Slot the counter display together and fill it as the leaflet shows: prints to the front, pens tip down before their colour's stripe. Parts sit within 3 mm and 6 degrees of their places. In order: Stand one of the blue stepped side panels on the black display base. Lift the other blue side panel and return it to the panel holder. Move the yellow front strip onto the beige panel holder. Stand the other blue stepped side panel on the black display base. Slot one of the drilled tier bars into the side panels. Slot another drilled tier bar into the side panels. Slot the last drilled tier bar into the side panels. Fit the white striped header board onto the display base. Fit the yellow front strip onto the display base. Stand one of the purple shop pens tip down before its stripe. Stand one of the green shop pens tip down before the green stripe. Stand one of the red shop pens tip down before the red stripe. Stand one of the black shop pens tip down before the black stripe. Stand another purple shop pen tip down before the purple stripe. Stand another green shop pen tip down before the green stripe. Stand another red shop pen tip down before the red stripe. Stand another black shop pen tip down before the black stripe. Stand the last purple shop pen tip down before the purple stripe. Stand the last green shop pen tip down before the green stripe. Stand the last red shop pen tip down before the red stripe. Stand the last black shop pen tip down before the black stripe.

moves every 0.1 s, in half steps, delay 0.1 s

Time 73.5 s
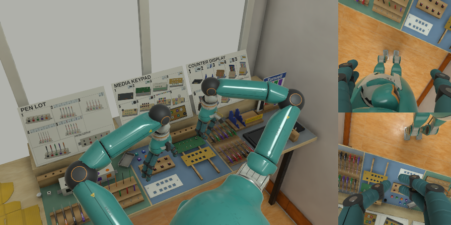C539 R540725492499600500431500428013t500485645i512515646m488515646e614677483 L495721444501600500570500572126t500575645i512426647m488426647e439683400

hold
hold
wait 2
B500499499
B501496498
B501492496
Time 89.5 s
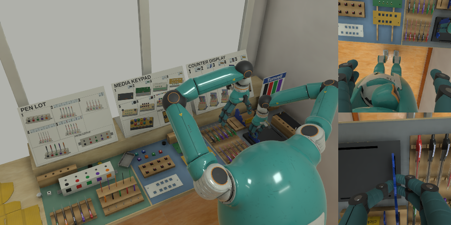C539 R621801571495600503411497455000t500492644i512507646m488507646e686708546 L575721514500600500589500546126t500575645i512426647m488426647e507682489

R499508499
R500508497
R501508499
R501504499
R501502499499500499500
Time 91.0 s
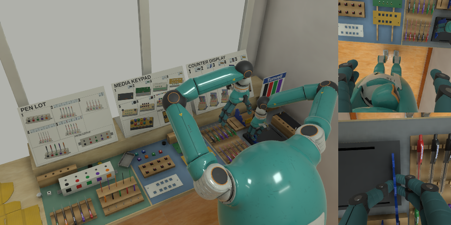C539 R621805571495600497411495455000t500492644i512508646m488507646e684710548 L575721514500600500589500546126t500575645i512426647m488426647e507682489

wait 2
Rt500515493i500488495m500488495
Rt500504498i500496499m500496499
Rt500499500i500501500m500501500
Rt500498500i500502500m500502500
Rt500497500i500503500m500503500
Rt500496500i500504500m500504500
hold
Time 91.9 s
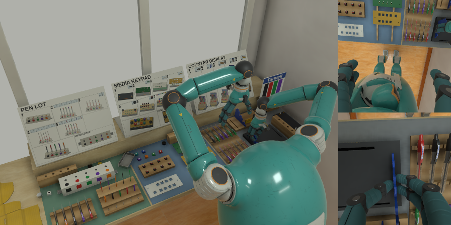C539 R621806571495600497411495455004t500489645i512510646m488510646e684711548 L575721514500600499589500546126t500575645i512426647m488426647e507682489

Rt500497500i500503500m500503500
Ri500502500m500502500
Rt500498500i500502500m500502500
R500494500
R500474500
R499452504e506474491
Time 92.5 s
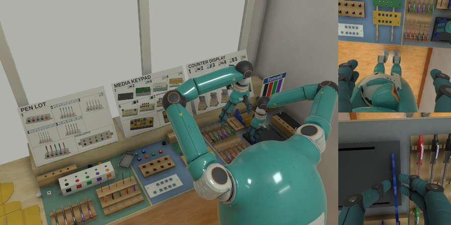C539 R621805571495600497411495455013t500484645i512515646m488515646e684710548 L575721514500600499589500546126t500575645i512426647m488426647e507682489

R493440513
R485438530500500497500
R473448567
R462462601500500497500
R464486616503500497500
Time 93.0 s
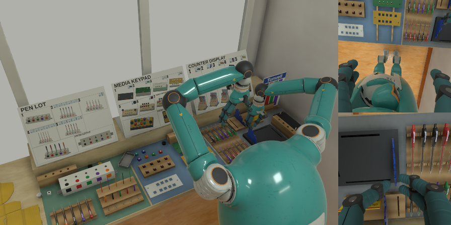C539 R618790579496600498411496455013t500484645i512515646m488515646e682705548 L575721513500600500589500546126t500575645i512426647m488426647e507682489

R469508616504500496500
R478518602
R485520586503500497500
R490516569504500496500
R492510551
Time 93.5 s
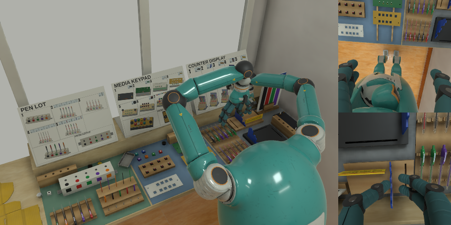C539 R609792610499600499411498455013t500484645i512515646m488515646e661713557 L575721514500600500589500546126t500575645i512426647m488426647e507682489

R496504527
hold
hold
hold
R501522501
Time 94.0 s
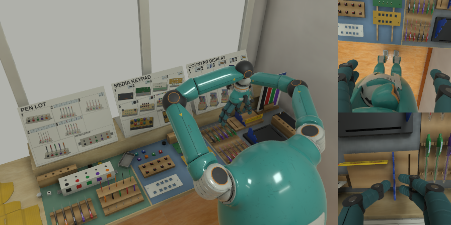C539 R609793615500600500411500455013t500484645i512515646m488515646e655716559 L575721514500600500589500546126t500575645i512426647m488426647e507682489

R503540500
R501544499e493516501
R501538501
R500534500
R501530499
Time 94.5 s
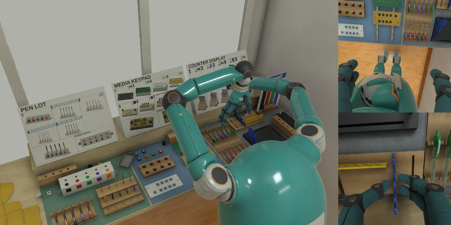C539 R609802615500600500411500455013t500484645i512515646m488515646e653720559 L575721514500600500589500546126t500575645i512426647m488426647e507682489

R500516500
R500506500
hold
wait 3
Rt500504500i500496500m500496500
hold
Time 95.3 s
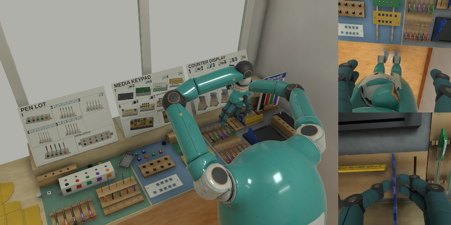C539 R609806615500600500411500455013t500484645i512515646m488515646e653722559 L575721514500600500589500546126t500575645i512426647m488426647e507682489

Ri500496500m500496500
Rt500504500i500495500m500495500
hold
Rt500504500i500495500m500495500
Rt500499500i500499500m500499500
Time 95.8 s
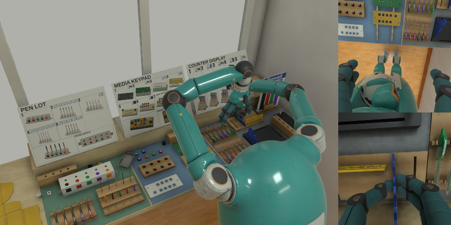C539 R609805615500600500411500455002t500490645i512509647m488509647e653722559 L575721514500600500589500546126t500575645i512426647m488426647e507682489

Rt500508496i500494497m500494497
Rt500516492i500488494m500488494
Rt500522488i500484492m500484492
R500494500m500484492
R500480500i500484492
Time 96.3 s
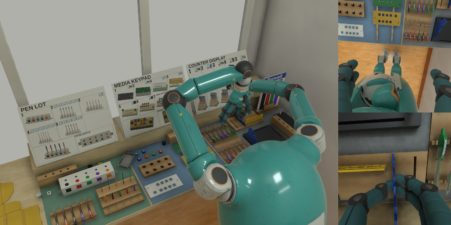C539 R609805615500600500411500455000t500492644i512507646m488507646e653722559 L575721514500600499589500546126t500575645i512426647m488426647e507682489

R501470501
R503470500
R518464493
R547454481
R573448471501500501500
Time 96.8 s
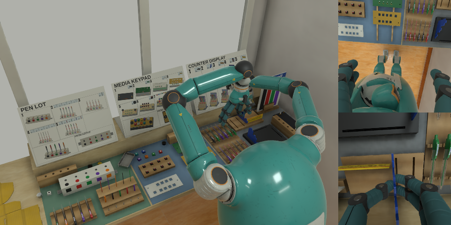C539 R611798614500600500411500455000t500492644i512507646m488507646e656718559 L574721514500600499589500546126t500575645i512426647m488426647e507682489

R590450466
R602464460
R607486454501500499500
R603506447501498501500
R599520443503498503500
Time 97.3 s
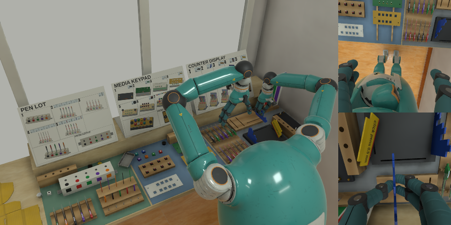C539 R638787603499600503411500455000t500492644i512507646m488507646e682707548 L575721514500600499589500546126t500575645i512426647m488426647e507682489

R590530446
R580534450501500501500
R559534463
R530536481
R508530494
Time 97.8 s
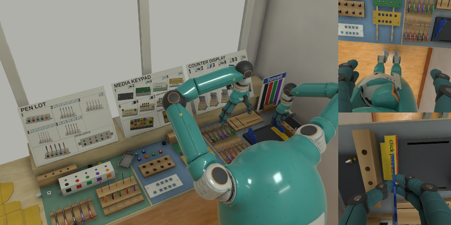C539 R659796591497600505411500454000t500492644i512507646m488507646e700705534 L575721514500600500589500546126t500575645i512426647m488426647e507682489

R500514500
hold
hold
hold
hold
R500502500501500501500
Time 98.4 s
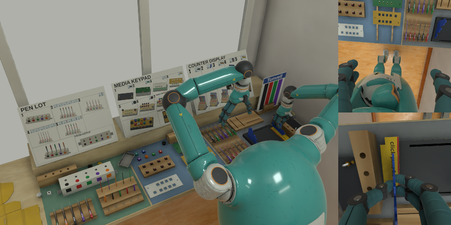C539 R659799590498600504411500454000t500492644i512507646m488507646e700706534 L575721514500600500589500546126t500575645i512426647m488426647e507682489

R499506501
R499510501500500503500
R499510499499500504500
R499510499
R500508500
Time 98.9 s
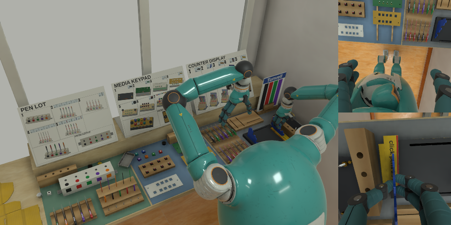C539 R659801590495600504411498454000t500492644i512507646m488507646e700706534 L575721514500600500589500546126t500575645i512426647m488426647e507682489

R501508499
R503510497
hold
R501500501
hold
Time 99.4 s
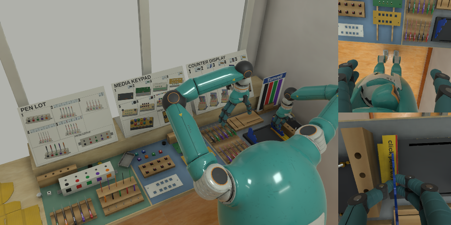C539 R659801590495600505411498454000t500492644i512507646m488507646e700707535 L574721513500600500589500546126t500575645i512426647m488426647e507682489

hold
hold
hold
hold
R500496500
R500492500
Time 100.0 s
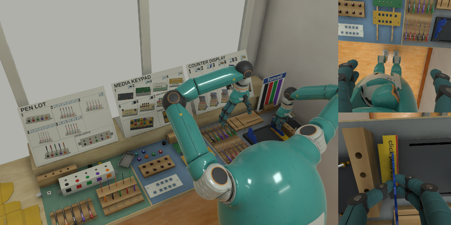C539 R659801590495600504411498454000t500492644i512507646m488507646e700707535 L575721514500600500589500546126t500575645i512426647m488426647e507682489

hold
hold
hold
R500500500500500503500
R500502500500500506500
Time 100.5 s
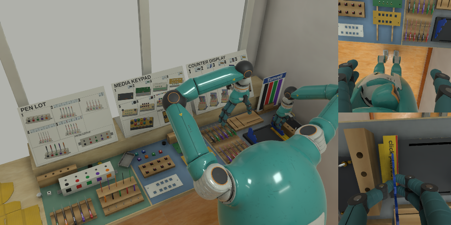C539 R659800590495600504411497454000t500492644i512507646m488507646e700706534 L575721514500600500589500546126t500575645i512426647m488426647e507682489

R500504500500500506500
R501506499499500504500
R501508499
R500508497m500483491
R500510497
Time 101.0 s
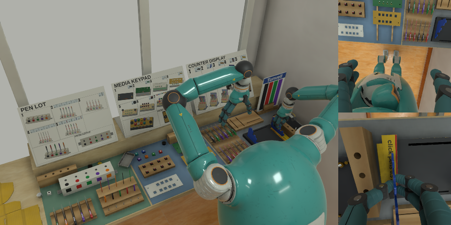C539 R659801590491600504411494454000t500492644i512507646m488507646e701707534 L575721514500600500589500546126t500575645i512426647m488426647e507682489

R501510496
R500500500
hold
hold
hold
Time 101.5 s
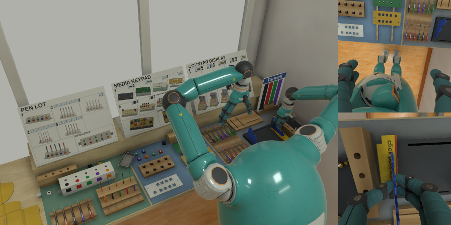C539 R659801590491600504411494454000t500492644i512507646m488507646e701707534 L575721514500600499589500546126t500575645i512426647m488426647e507682489

hold
hold
R500496500
R500492500
hold
R500498500
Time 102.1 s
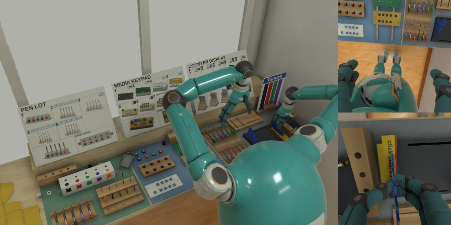C539 R659800590491600504411494454000t500492644i512507646m488507646e701706534 L575721514500600500589500546126t500575645i512426647m488426647e507682489

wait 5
R503500500
hold
hold
hold
hold
R499502499499500504500
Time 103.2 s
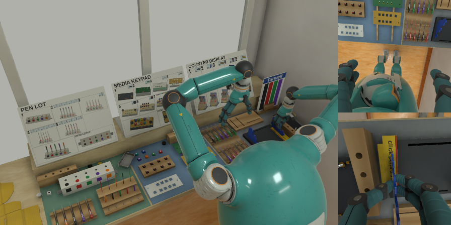C539 R659800590491600504411494454000t500492644i512507646m488507646e701706533 L575721514500600500589500546126t500575645i512426647m488426647e507682489

R499506499
R500508500499500501500
R499508501
R500508500t500519490m500482491
R501508499
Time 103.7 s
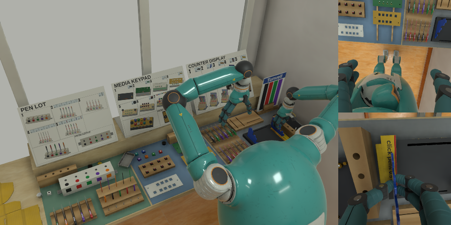C539 R659801590489599503411492455000t500492644i512507646m488507646e701707534 L575721513500600500589500546126t500575645i512426647m488426647e507682489

R503510497
R501500501
hold
R499502501
hold
hold
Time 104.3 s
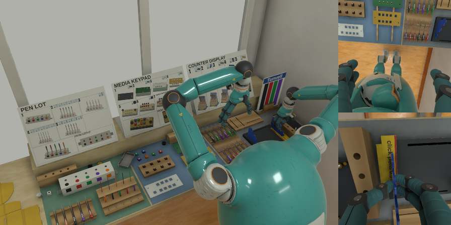C539 R659801590489599502411492455000t500492644i512507646m488507646e701707534 L575721514500600499589500546126t500575645i512426647m488426647e507682489

hold
R500496500
R500492500
hold
hold
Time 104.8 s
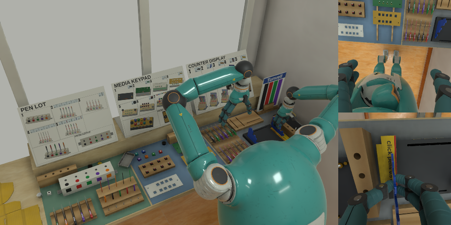C539 R659800590489599502411492454000t500492644i512507646m488507646e701707534 L575721514500600499589500546126t500575645i512426647m488426647e507682489

hold
R500502500
R499506499501500501500
R499508499
R501508499
R501508499
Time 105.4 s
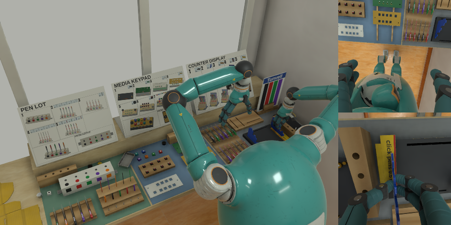C539 R658801590489599503411491454000t500492644i512507646m488507646e701707533 L575721514500600500589500546126t500575645i512426647m488426647e507682489

R501508496
R501510496499500499500
R503510497497500497500
R500500500500500500500
hold
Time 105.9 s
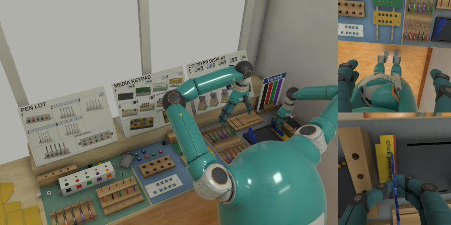C539 R658801590489599503411492454000t500492644i512507646m488507646e701707534 L574721513500600500589500546126t500575645i512426647m488426647e507682489

hold
hold
hold
hold
R501496501
R500492500
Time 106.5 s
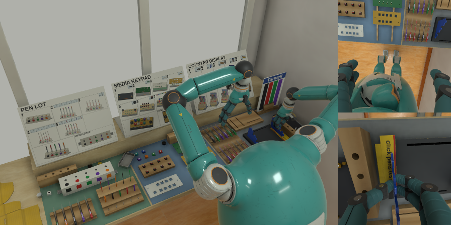C539 R658801590489599503411492454000t500492644i512507646m488507646e701707533 L575721514500600500589500546126t500575645i512426647m488426647e507682489

hold
hold
hold
R499482501
R487468504
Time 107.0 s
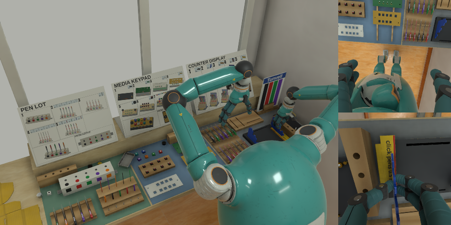C539 R658800590489599503411492454000t500492644i512507646m488507646e701706533 L575721514500600500589500546126t500575645i512426647m488426647e507682489

R451474516
R411486530
R393494537
R390496537
R390496537
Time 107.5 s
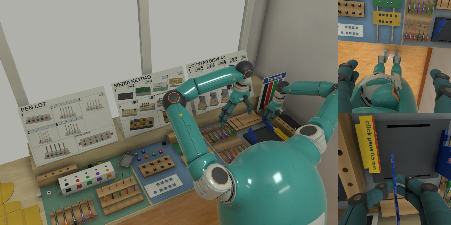C539 R642795596489599503411491454000t500492644i512507646m488507646e694708541 L575721514500600500589500546126t500575645i512426647m488426647e507682489

R390496537e417516553
R390496537503500500500e411512547
R390498537e407516540
R398504534e408520533
R414514527t500518490m500481490
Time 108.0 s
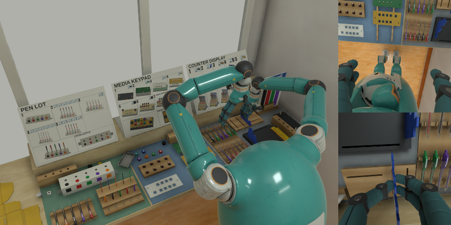C539 R611794606489599503411492454000t500492644i512507646m488507646e670713555 L575721514500600500589500546126t500575645i512426647m488426647e507682489

R449526517
R480530509
R499522501
hold
R500500500
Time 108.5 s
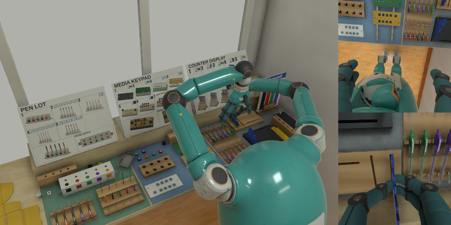C539 R599799610489599503411492455000t500492644i512507646m488507646e657719558 L575721514500600500589500546126t500575645i512426647m488426647e507682489

hold
hold
R503504500
R504508499
R504510499
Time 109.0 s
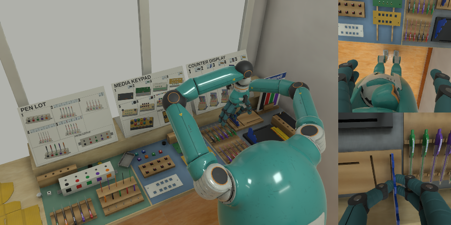C539 R599800610489599504411492455000t500492644i512507646m488507646e657719558 L575721514500600500589500546126t500575645i512426647m488426647e507682489

R503508500
R503508500
R501508499
R500508500
R500506500499498499500
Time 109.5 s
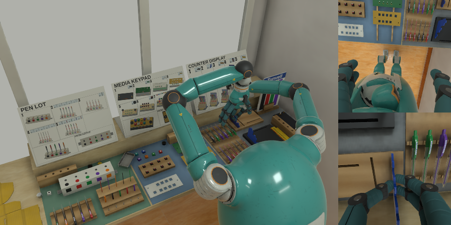C539 R599802609489599504411492455000t500492644i512507646m488507646e657720558 L575721514500600500589500546126t500575645i512426647m488426647e507682489

R500504497
R500502497
R500502500497500500500
R499502501494500497500
R499504501494500497500
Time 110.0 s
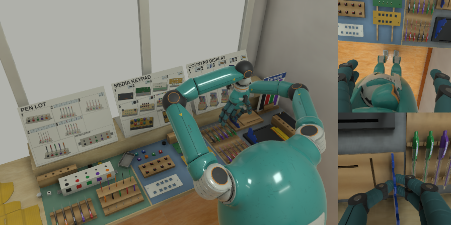C539 R600803609489599502412491454000t500492644i512507646m488507646e657721558 L575721514500600500589500546126t500575645i512426647m488426647e507682489

R499504501494500497500
R500506503
R500508500
R500508500
R500508500
